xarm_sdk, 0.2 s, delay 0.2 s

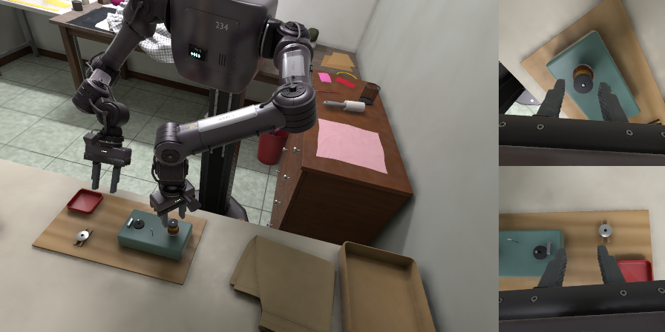R 498 -146 180, 54 10 -84, 19 -98 0, 41. L 489 66 138, 0 0 -100, 86 -52 0, 44. Camera 937 317 840, -73 -11 -67, -30 94 17
right.set_servo_cartesian([498.1, -145.7, 180.4, -179.8, -33.1, 10.7])
right.set_gripper_position(316)
left.set_servo_cartesian([489.0, 65.7, 137.6, -179.9, 0.0, 58.8])
left.set_gripper_position(341)

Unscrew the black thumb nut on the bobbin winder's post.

right.set_servo_cartesian([498.3, -145.3, 181.1, -179.9, -33.0, 10.7])
left.set_servo_cartesian([489.3, 65.6, 120.4, -179.7, 0.0, 51.5])
